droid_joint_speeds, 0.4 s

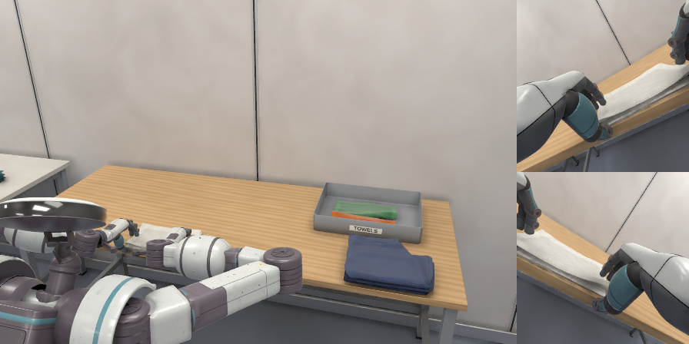R joints 120 39 -96 127 10 -86 95, 757 -23 832, 52 3 -85, 85 -1 52, 56, tips 21 20 153, 30 96 155, 6 96 155. L joints -35 120 55 130 5 -61 107, 767 205 833, 55 -6 -83, -84 1 -55, 50, tips 21 -22 153, 30 -93 154, 5 -93 155. Torso joints 252. Base. Camera -588 -736 1799, 88 26 -40, 27 -96 -2

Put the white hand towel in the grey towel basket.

[0.00, -0.01, -0.04, -0.06, 0.01, 0.05, 0.01, 0.55, -0.001, 0.004, 0.000, 0.000, -0.005, 0.000, 0.000, -0.005, 0.000, -0.11, 0.00, -0.01, 0.00, -0.23, -0.07, 0.11, 0.64, 0.000, -0.011, 0.000, 0.000, 0.008, 0.000, 0.000, 0.009, 0.000, 0.001, 0.000, 0.000, 0.000]
